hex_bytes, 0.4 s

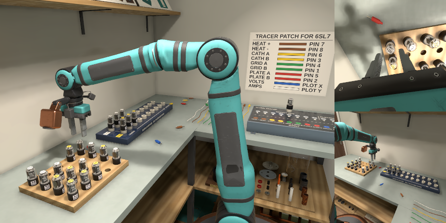R -366 396 904, 0 100 0, 93 0 -36, 42. Base. Camera 514, 0 33 95, 100 2 0

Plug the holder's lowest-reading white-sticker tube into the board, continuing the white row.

7E87F88038008007F19EC800800800
